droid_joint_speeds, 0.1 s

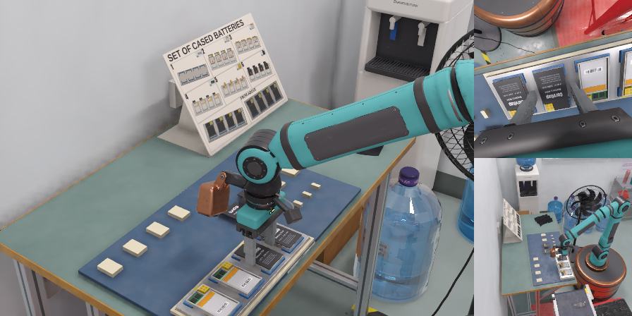R joints -11 -8 128 0 60 12, 511 88 54, 0 0 -100, 2 100 0, 63. Camera 34 904 863, 47 -71 -53, -84 -55 0

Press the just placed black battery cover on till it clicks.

[0.00, 0.01, 0.00, 0.00, -0.01, 0.00, 0.72]
